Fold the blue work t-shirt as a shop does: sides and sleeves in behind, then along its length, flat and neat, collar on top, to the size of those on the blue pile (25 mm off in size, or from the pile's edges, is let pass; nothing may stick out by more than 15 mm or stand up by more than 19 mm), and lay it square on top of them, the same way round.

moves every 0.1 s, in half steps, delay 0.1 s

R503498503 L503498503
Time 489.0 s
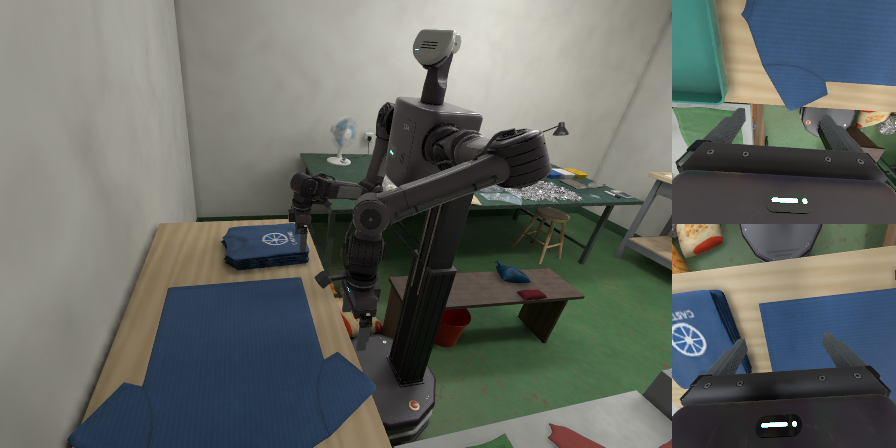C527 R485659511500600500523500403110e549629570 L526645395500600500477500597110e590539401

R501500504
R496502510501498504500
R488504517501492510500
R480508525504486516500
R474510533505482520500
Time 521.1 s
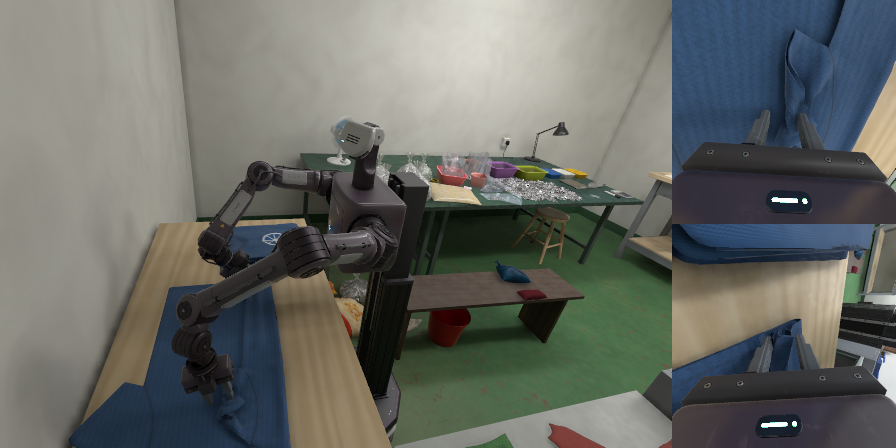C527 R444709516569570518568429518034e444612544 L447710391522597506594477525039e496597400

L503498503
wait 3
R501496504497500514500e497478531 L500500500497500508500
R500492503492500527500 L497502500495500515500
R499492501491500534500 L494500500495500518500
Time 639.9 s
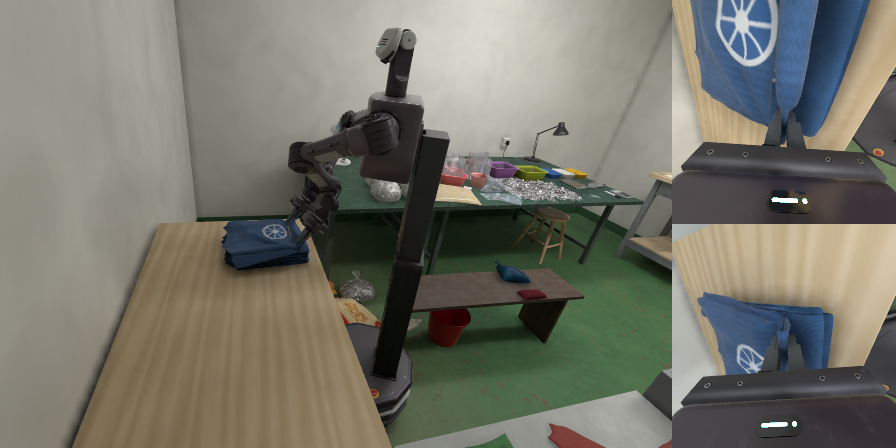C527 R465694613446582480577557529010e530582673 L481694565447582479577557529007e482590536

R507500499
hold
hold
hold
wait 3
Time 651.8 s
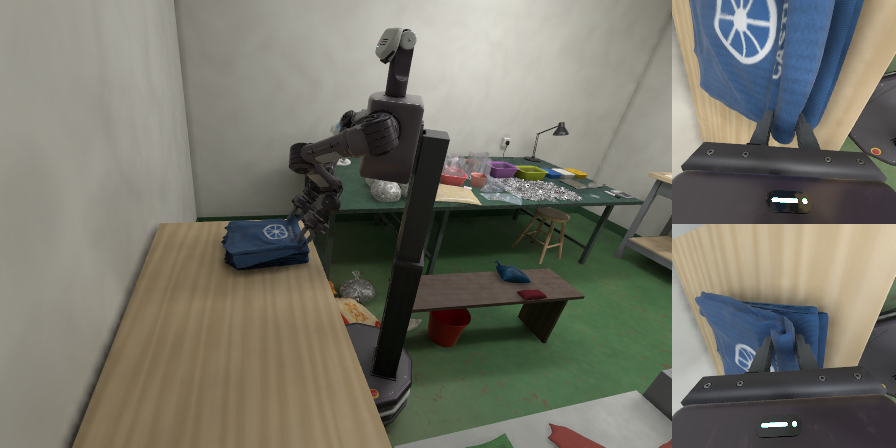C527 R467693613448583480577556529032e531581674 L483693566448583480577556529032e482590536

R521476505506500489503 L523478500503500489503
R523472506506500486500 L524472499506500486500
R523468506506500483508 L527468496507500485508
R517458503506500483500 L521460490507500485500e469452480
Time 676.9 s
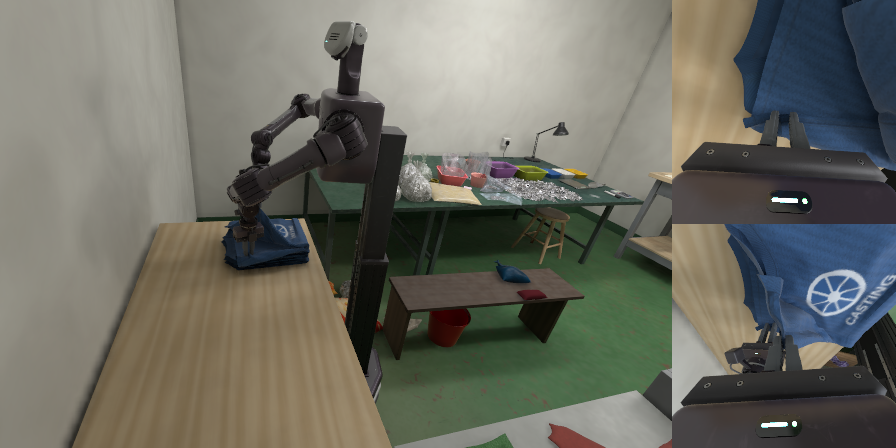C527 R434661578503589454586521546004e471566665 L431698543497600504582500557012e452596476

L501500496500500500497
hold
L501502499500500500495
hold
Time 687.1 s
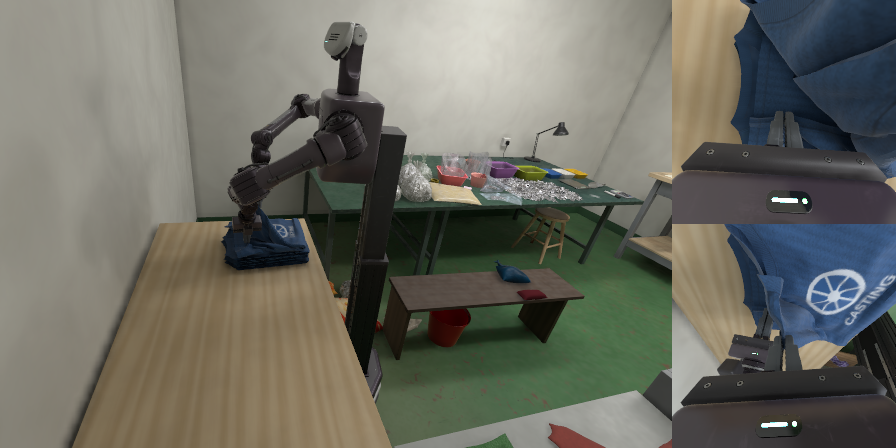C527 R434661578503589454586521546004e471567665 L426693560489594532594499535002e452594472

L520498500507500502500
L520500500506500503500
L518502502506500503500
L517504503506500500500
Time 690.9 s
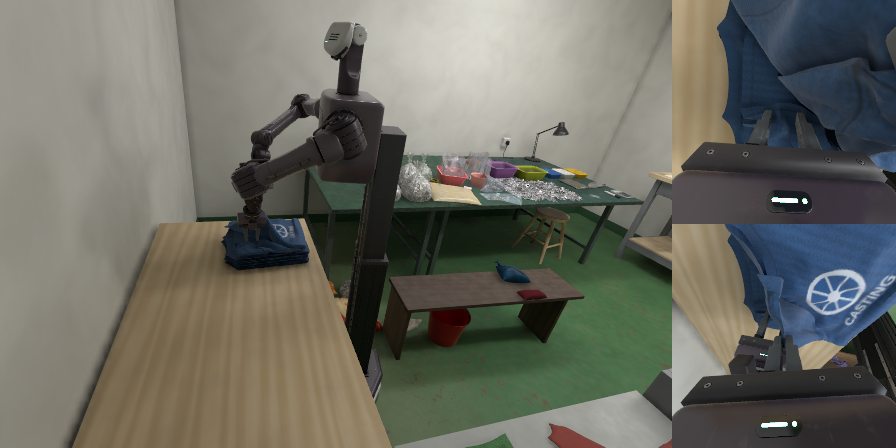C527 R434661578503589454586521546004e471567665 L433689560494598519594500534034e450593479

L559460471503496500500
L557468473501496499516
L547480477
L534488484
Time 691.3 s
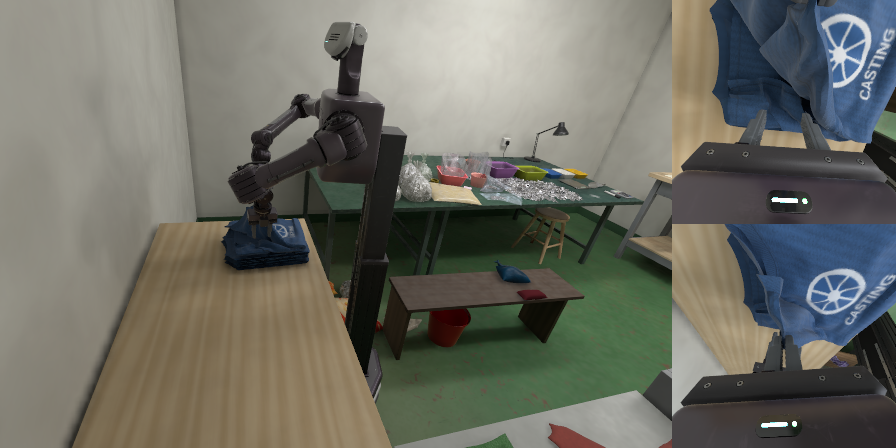C527 R434661578503589454586521546004e471567665 L444682555493598520593499536050e451592469

L520494489
hold
hold
hold
L506502497500502500497
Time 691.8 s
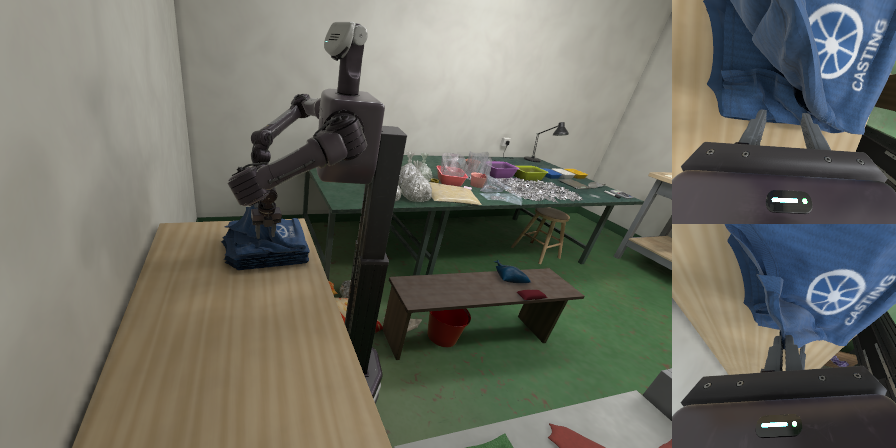C527 R434661578503589454586521546004e471567665 L446682554493598520593499536050e452592468

L507506493500504500491
L509510492499506501500
L510512490497508500484
L511516492497510500500
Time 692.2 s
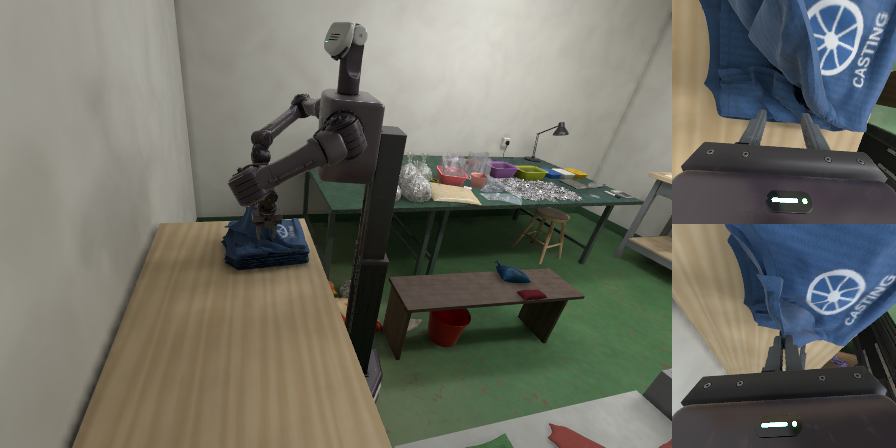C527 R434661578503589454586521546004e471567665 L448683553494598519594500533036e452593468

L510518493497512500493
L509518495499512501500
L509520497499510501495
L507522499497510500500e497500514
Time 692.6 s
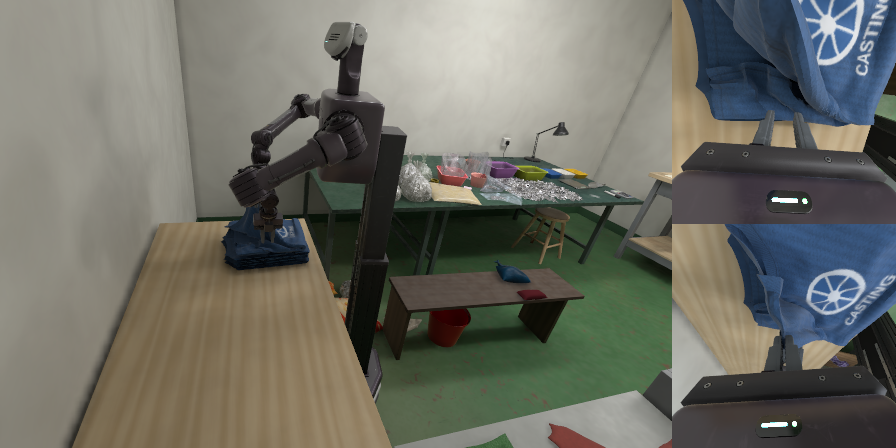C527 R434661578503589454586521546004e471567665 L449687552495598518597500525022e452594469

L506522500497512500500
L504522504497512500500
L504524507499510499500
L503522511499506499500
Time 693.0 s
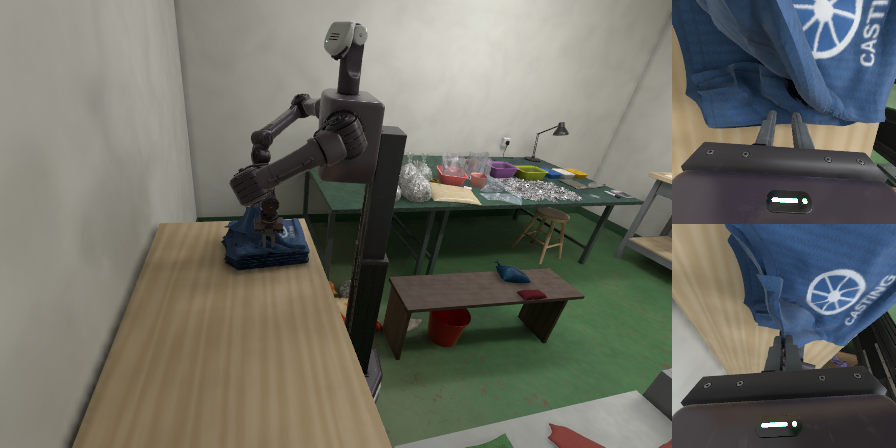C527 R434661578503589454586521546004e471567665 L450693552497599516599500516022e452595473

L503520511500502500497
L501516510500500500508
L500510506500500500518
L501504501
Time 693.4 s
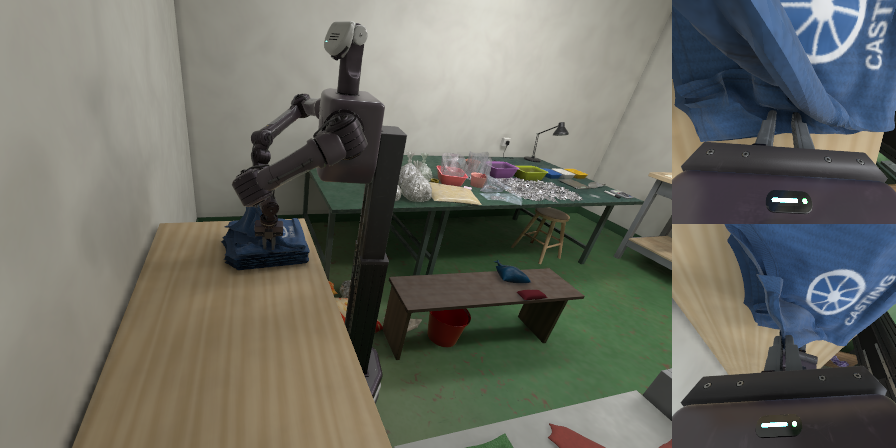C527 R434661578503589454586521546004e471567665 L450697555498599515599500515019e452597476

L503502500
hold
hold
hold
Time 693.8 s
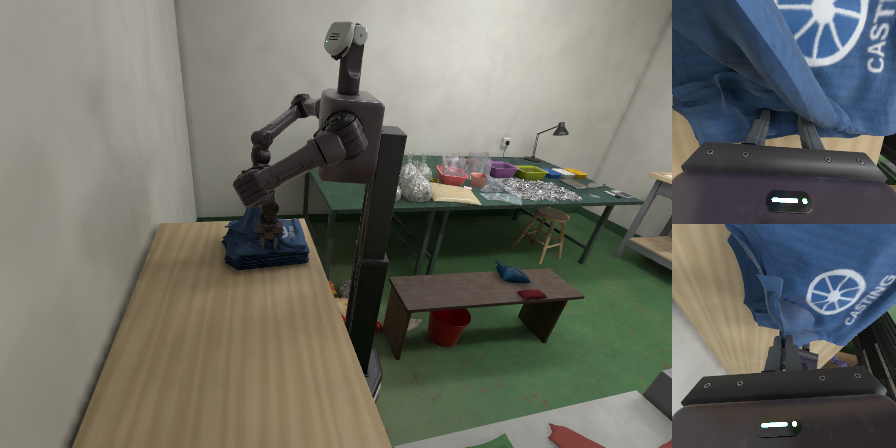C527 R434661578503589454586521546004e471567665 L450698555498599515599500515040e453597477

L503498497500500500520
hold
L501500499
hold
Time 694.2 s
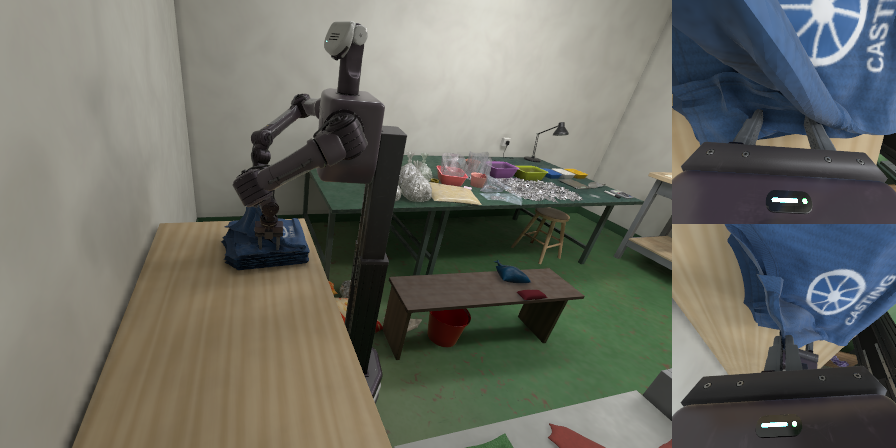C527 R434661578503589454586521546004e471567665 L450697555498599515599500515059e452597477

L501500499501500501520
hold
hold
hold
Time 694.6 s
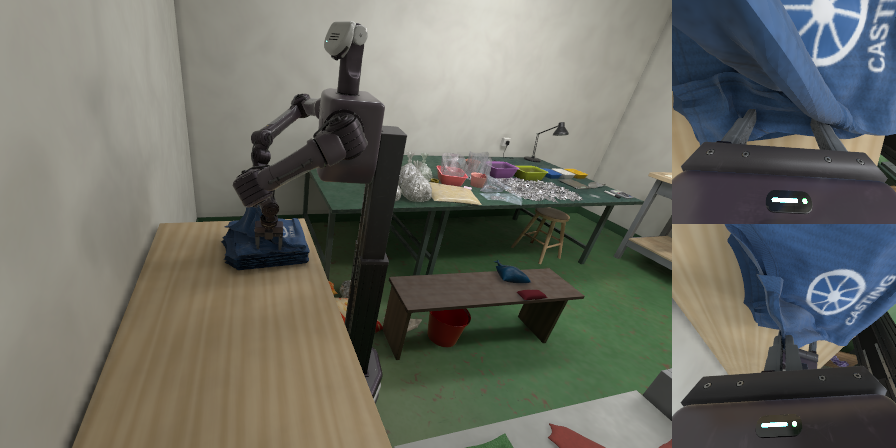C527 R434661578503589454586521546004e471567665 L450698555498599516599500515079e453597476

L503498497
L501488496
L500474494500498500496
L496460493501490501500
L495448491504482501490
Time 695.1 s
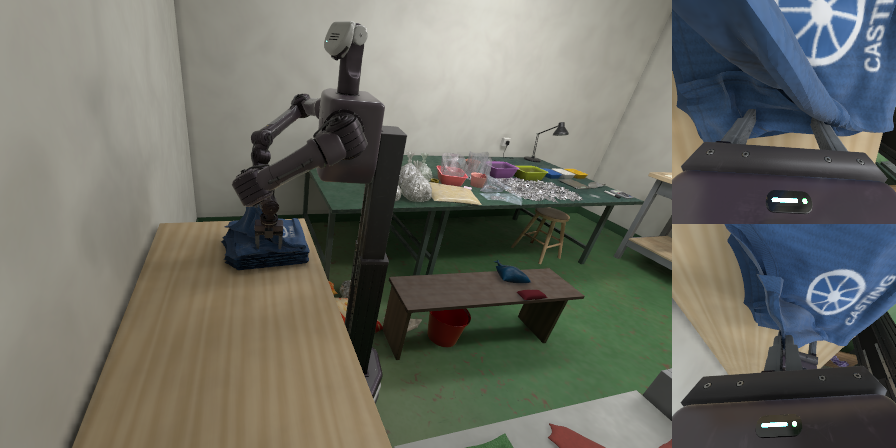C527 R434661578503589454586521546004e471567665 L450694555497599516599500516079e452595474

L490448490504478501490e493480479
L489454494504478501480
L490466498504482499500
L494478500504486499500
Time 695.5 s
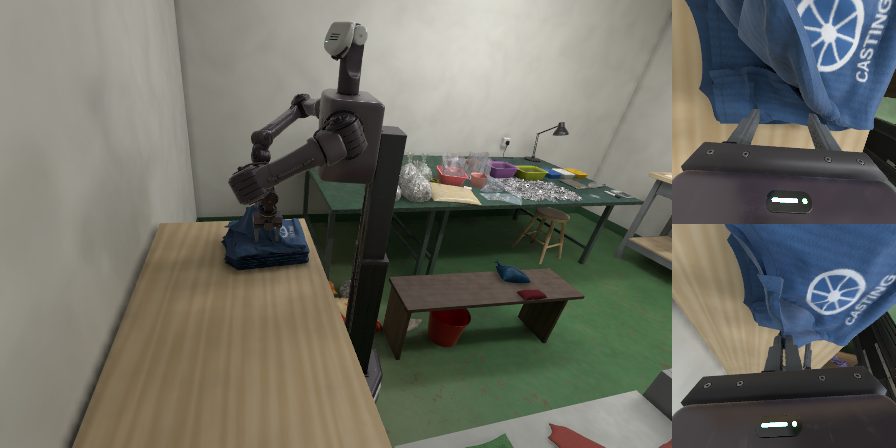C527 R434661578503589454586521546004e471567665 L447683553494598518595500532069e451592469

L499490499503492500500
hold
hold
hold
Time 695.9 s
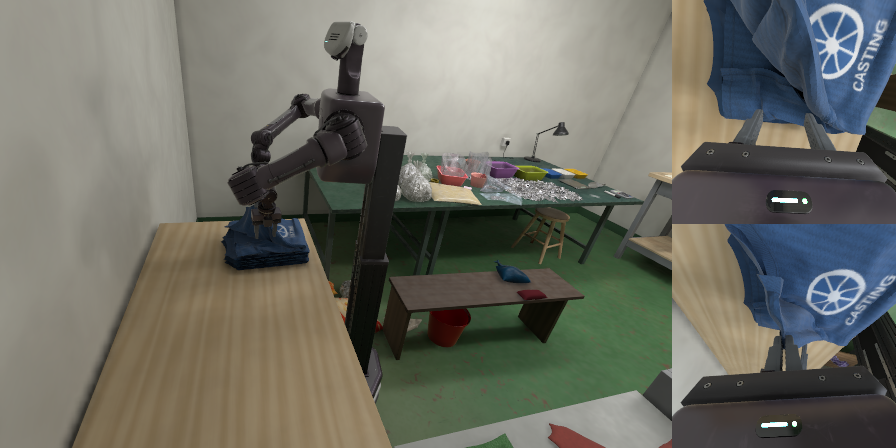C527 R434661578503589454586521546004e471567665 L446682554493598520593499536059e452592468

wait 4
R501498496 L506496492500500500503
R500498494 L506494483503500500507
R499498490503500500500 L508492473504500501500
R499498484 L511490465504500501512
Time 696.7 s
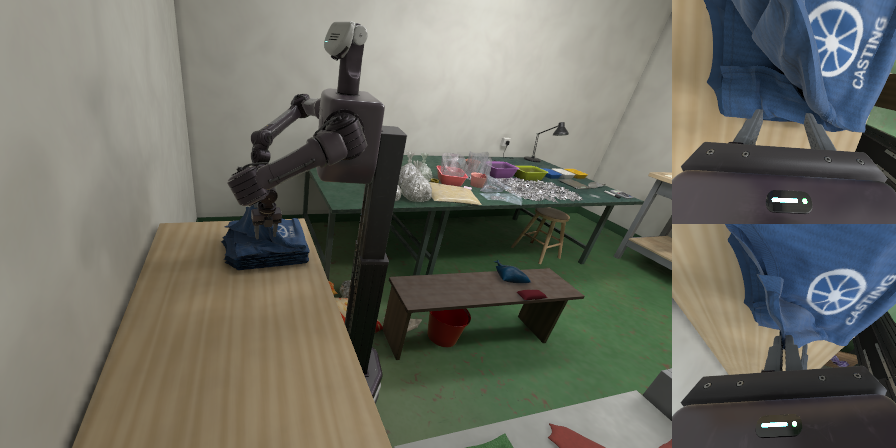C527 R434661577503589454586521546004e470567664 L447681551493598521593499536059e453591464

R498498480506500500500 L513490459504502501500
R496500479506500500500 L514492456506502503505
R495502474506500500500 L514492456506500503500
R495502472508500500500e459498472 L515494455506500503505
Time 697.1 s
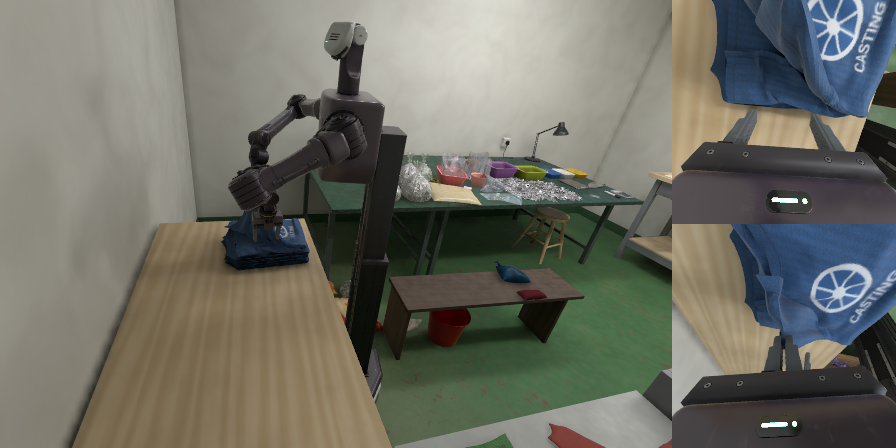C527 R432661573503590457586519547004e465568661 L449679543492597524593499536077e457589452

R493504470508500500500 L515496455507502502500
R492506466508500500500 L515498455506502500506
R492508463510500499500 L514498456504502501500e528482451
R491510462511500500500 L514498456506502503507e532480453
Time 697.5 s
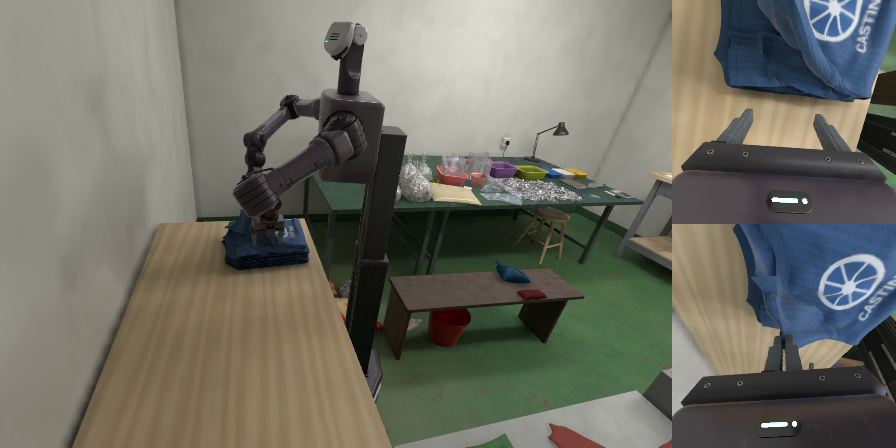C527 R431663566503593463586516548004e456569653 L452678533491595528594499535088e464586441

R491514462511500500500 L514500456507502504500
R492518460511500500500 L515502458508502503507
R491520462511500500500 L516504456507502502500
R491522462511500500500 L515504458507502504506
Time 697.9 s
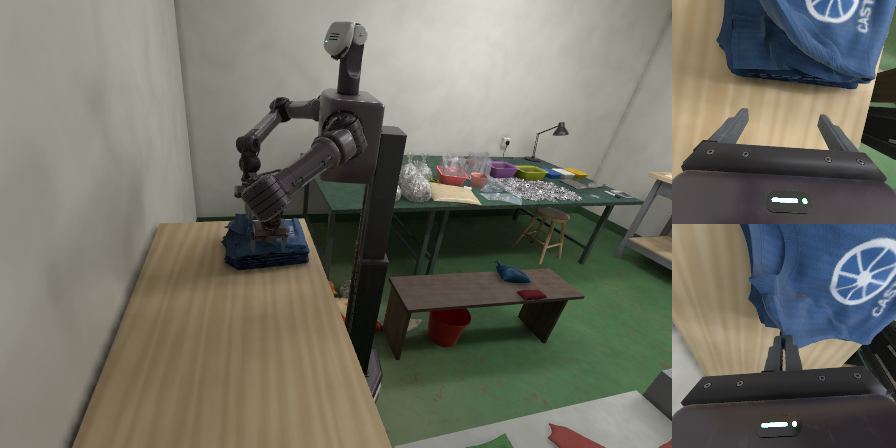C527 R428667558504596471586512549004e446571641 L455679524489594533594499533102e474583430

R492526463511500500500 L516506462507502504500
R492530466511500500500 L515508466506502503500
R492532469511500500500 L510506473
R492532472511500500500 L509504483503500500500
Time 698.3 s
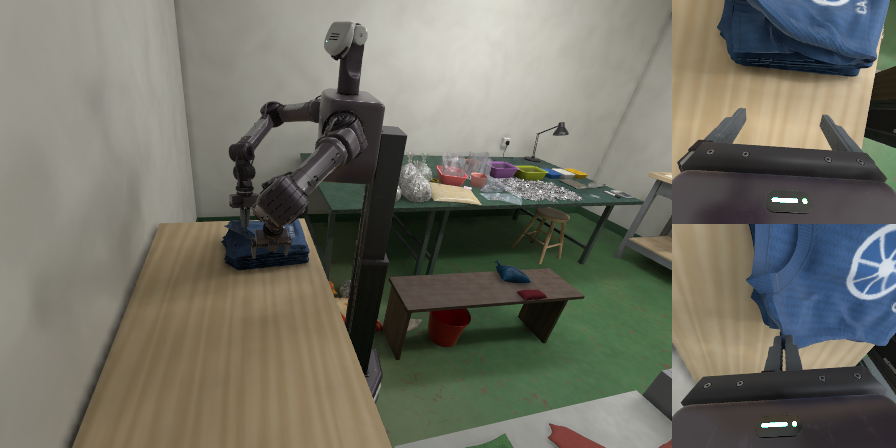C527 R426673550504598480586507550004e440575628 L458680515487592537595500532108e483580423

R495532477511500500500 L504502493
R495532480508500500500
R495532483508500500500
R497532486508500500500
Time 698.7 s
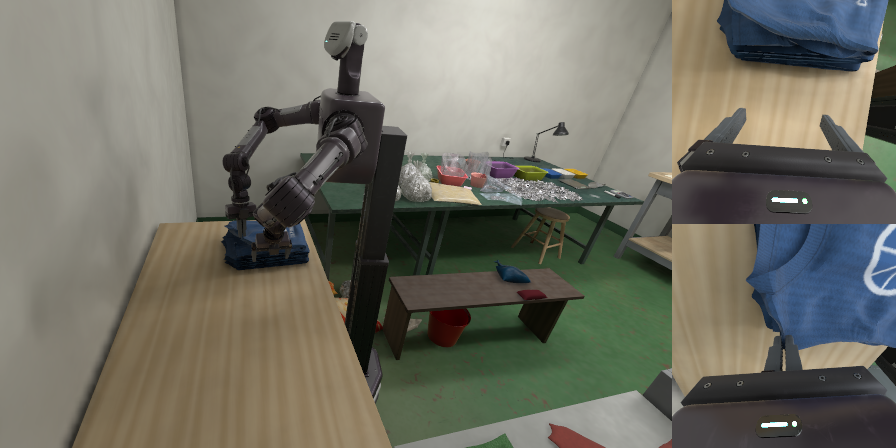C527 R424680544504599488586503551004e437579616 L458681514487591539595500532108e484580423

R500530489508500500500
R500526492507500502500
R500524494507500502500
R500520494506500500500
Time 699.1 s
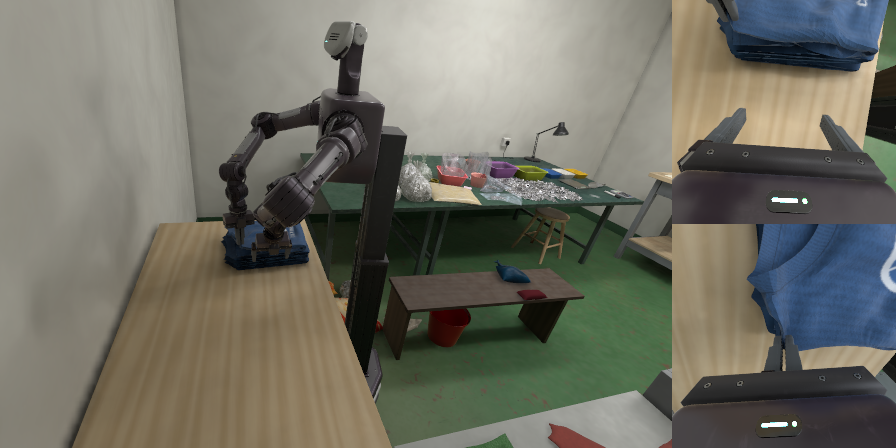C527 R423687541504600494586500551004e437582608 L458681514487591539595500532108e484580423

R500516497504500499500
R500512500503500500500
R501508501
R503504500
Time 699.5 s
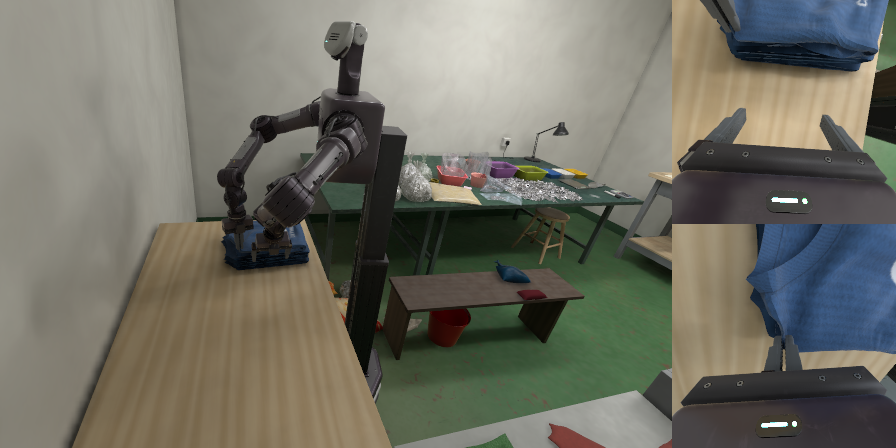C527 R423691540504600497586498551004e437584604 L458681514487591539595500532108e484580423

R501502501
Re496494490
hold
R501498501500500500500
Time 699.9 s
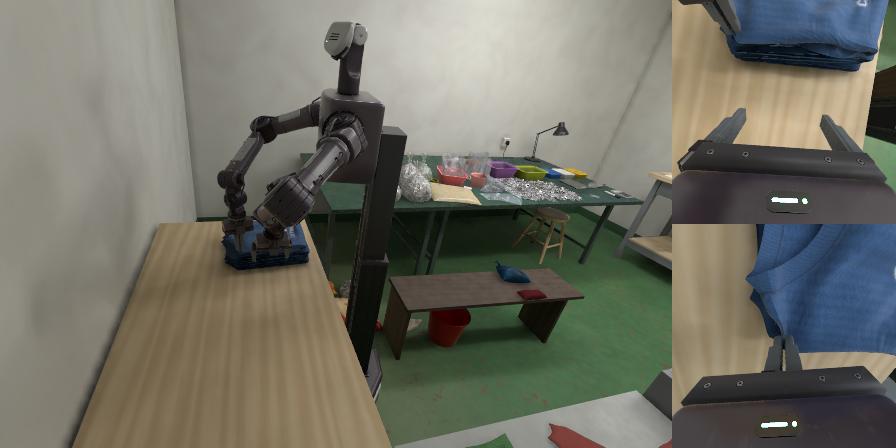C527 R423691540504600497586498551004e437583604 L458681514487591539595500532108e484580423

hold
R503498503
R504498504 L504500504
R503498506
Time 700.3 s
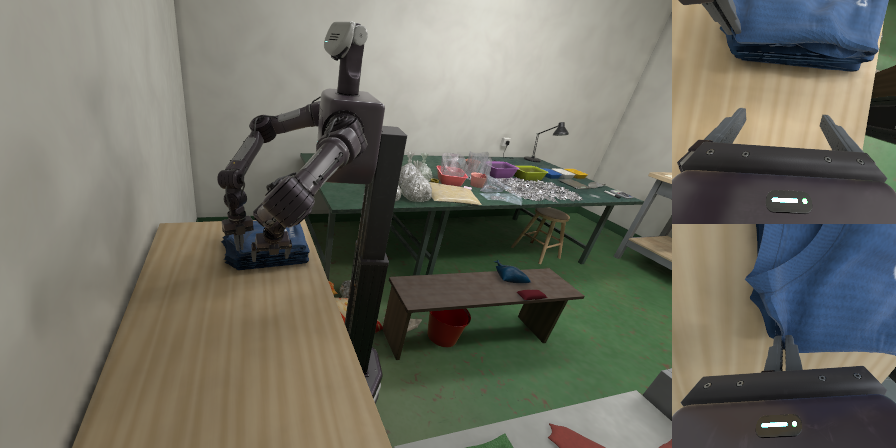C527 R423691540504600497586498551004e437583604 L458681514487591539595500532108e484580423

L503500506
L501498504
L501498501
hold
hold
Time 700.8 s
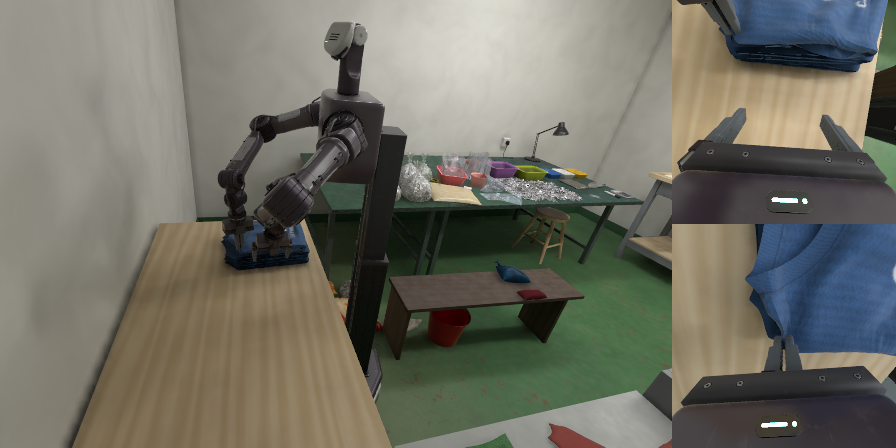C527 R423691541504600497586498551004e436583604 L458681514487591539595500532108e484580423

hold
R500510506506500500500
R500522508511500500500
R501524507508500500500
R501518504
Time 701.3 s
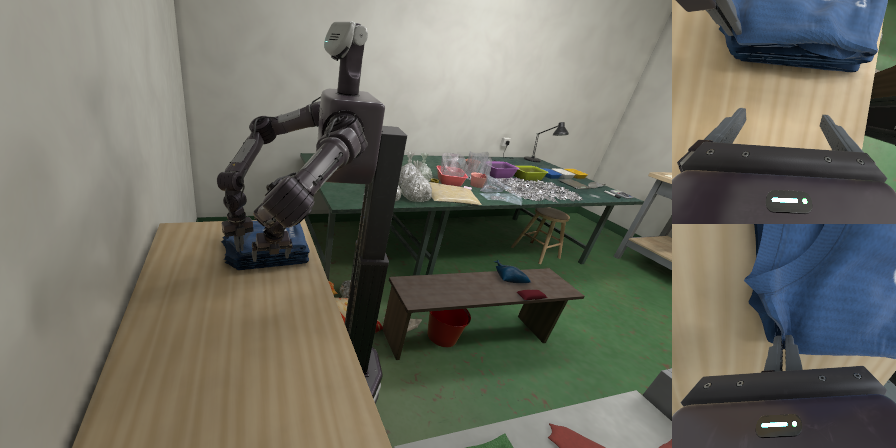C527 R423695542504600502586495550004e437585600 L458681514487591539595500532108e484580423

R503510503
R501504501500500500510
R499500501
R496500499500500500520
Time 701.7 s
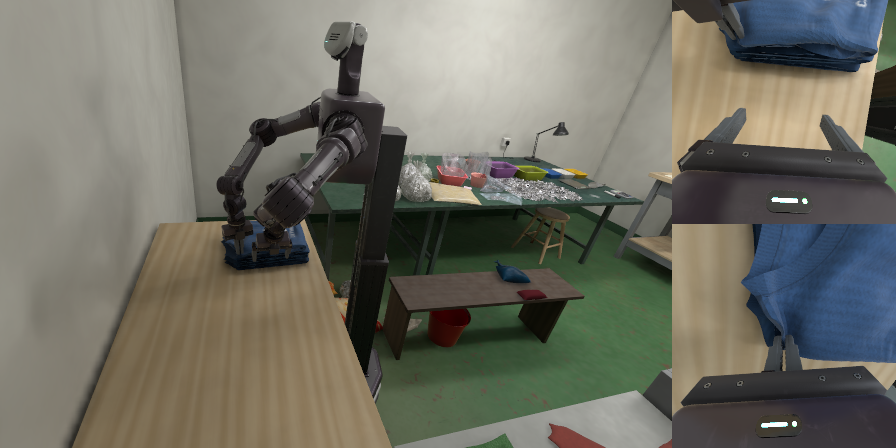C527 R422696542504600503586495550004e437586599 L458681514487591538595500532108e484580423

R493500496
R492500494500500500522
R492500497
R492498497500500500510
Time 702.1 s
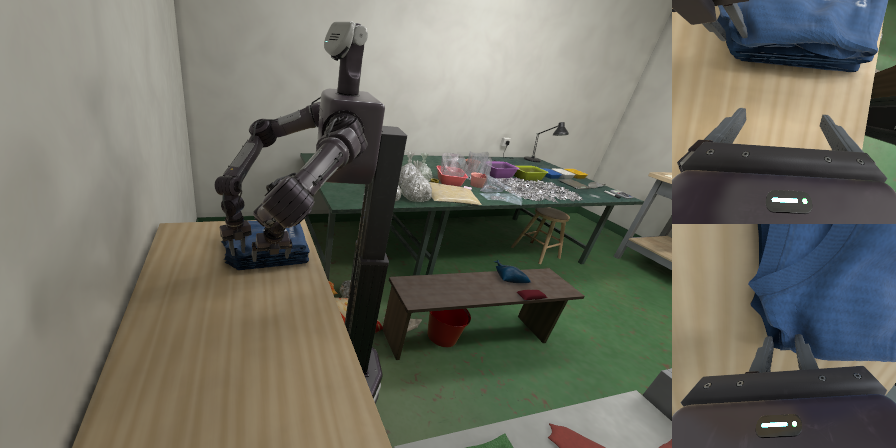C527 R420697540505600503586494550034e437586597 L458681514487591539595500532108e484580423

R492498497
R493500496499500501506
R494500497
R496498499
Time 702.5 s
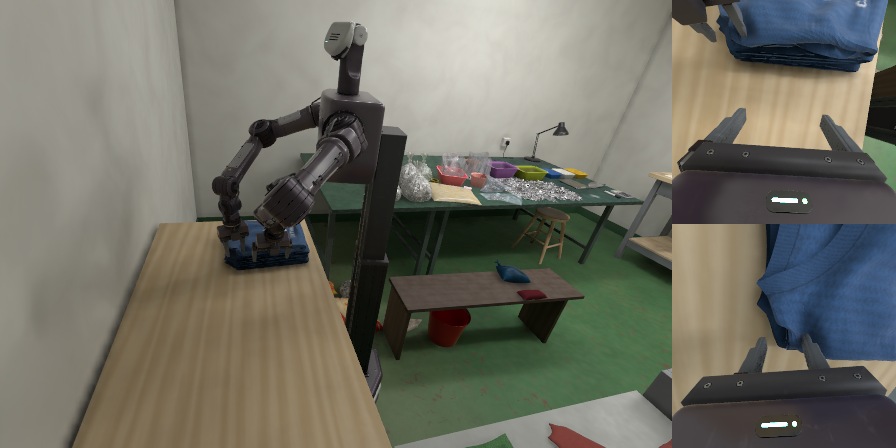C527 R418697539504600503586495550050e438586595 L458681514487591539595500532108e484580423

R497488500
R501478501
R503470503
R503464503500500500503
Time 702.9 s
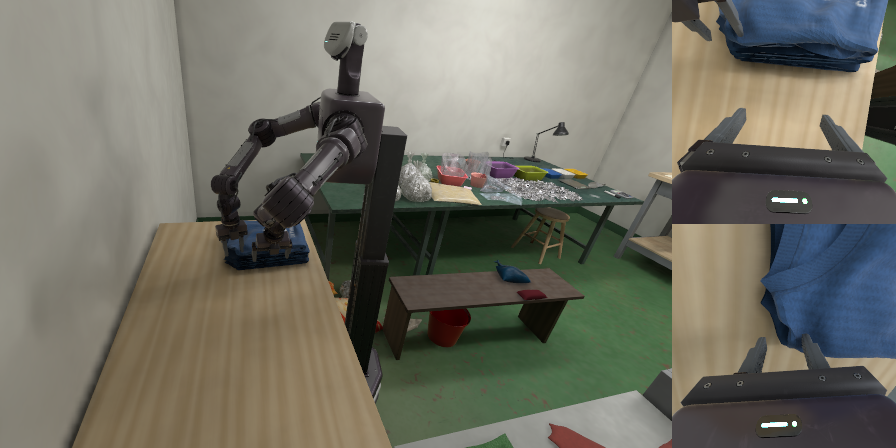C527 R418694539504600503586495550050e437584596 L458681514487591539595500532108e484580423

R503454503499502499500
R503446509497504500515
R504442527493508501500 L500496508497500500500
R508440548490510501512 L498492516
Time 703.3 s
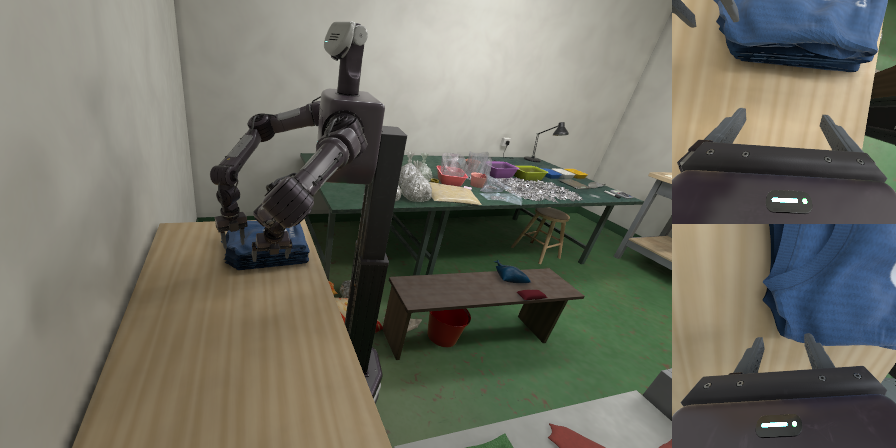C527 R418684540504600501587496549065e435579604 L458681514488592538595500532108e483581423

R509448569490512501500 L494486525493500498500e463502522
R510456579490512501507 L494482531489500497500e450504532
R513466579492510500500 L491480537489500497500e444506540
R510474574494508500506 L489478538489500497500
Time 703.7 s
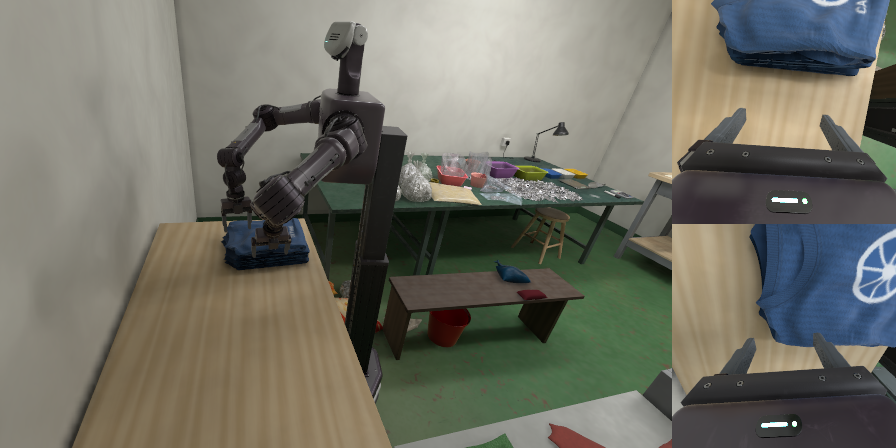C527 R419673555502600493591501541084e439573627 L457678520489594533595500532108e474582429

R510480574499506499500e527478566 L489478535487500496500
R510482574499504499506e529478559 L491478537487500496500
R510484577499504499500e536478563 L491478537487500496500
R511488581500504500507 L489478538487500496500
